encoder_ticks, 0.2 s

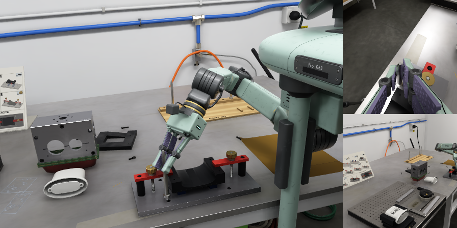R joints -5 100 -61 137 -84 62 32, 213 428 125, -34 62 -71, 87 49 0, 11. Torso joints 615. Base. Camera -461 563 516, 91 -22 -35, -25 -97 -6
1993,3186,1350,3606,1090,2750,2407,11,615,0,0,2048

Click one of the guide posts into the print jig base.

1993,3184,1340,3611,1079,2745,2411,0,615,0,0,2048
